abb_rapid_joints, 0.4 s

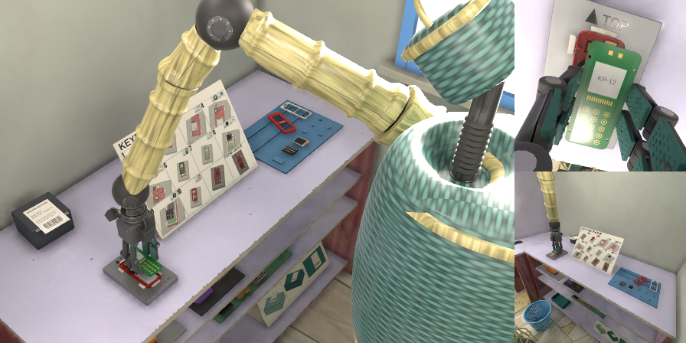R joints 120 -5 12 97 -19 -24 49, 742 -65 66, 0 1 -100, -35 -94 -1, 46. Torso joints 741. Camera 111 826 1264, 26 -71 -65, -94 -34 1
MoveAbsJ [120.5,-5.1,12.4,97.5,-18.7,-24.2,48.6], vmax, fine, tool0;
g_MoveTo 46.3;
Set_torso [741.2];

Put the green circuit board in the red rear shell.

MoveAbsJ [118.5,-5.8,12.6,95.5,-19.0,-24.2,47.9], vmax, fine, tool0;
g_MoveTo 43.7;
